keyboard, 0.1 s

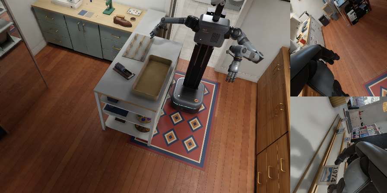R 161 1516 2080, -56 82 15, -40 -10 -91, 30, tips 16 13 123, 26 76 125, 6 44 72, -13 40 65. L 765 1202 1168, 0 100 0, 29 0 96, 96, tips 17 13 122, 29 -106 123, 6 -107 125, -18 -107 121. Base. Camera 1583, 4 79 61, 100 -6 0

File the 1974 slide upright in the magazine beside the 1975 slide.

R> a5 r13 w1 x15 ring 0 0 -1
